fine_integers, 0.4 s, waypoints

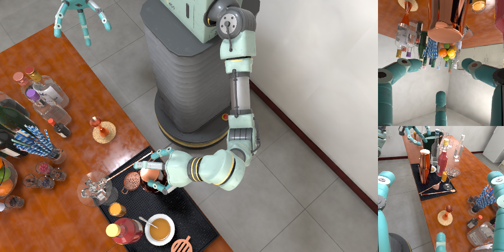R 431 -47 425, 39 83 -40, 78 -53 -33, 142, tips 0 -82 147, 71 41 147, -71 41 147. L 519 396 350, 56 -63 -54, 37 78 -51, 67, tips 0 43 147, 36 -21 147, -34 -20 147. Camera 539 601 1110, -23 -29 -93, -78 62 0
43118,-4718,42507,-19904,-7931,-10293,14210,0,-8181,14669,7068,4079,14675,-7068,4079,14675,51898,39574,34977,2085,22666,-8422,6707,0,4344,14672,3577,-2078,14654,-3441,-2000,14655

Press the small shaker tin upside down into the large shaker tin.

43104,-4732,42509,-19891,-7933,-10308,14210,0,-8180,14669,7068,4079,14675,-7068,4079,14675,52214,39242,32857,2942,24499,-6365,5293,0,3541,14674,2958,-1682,14658,-2819,-1601,14656
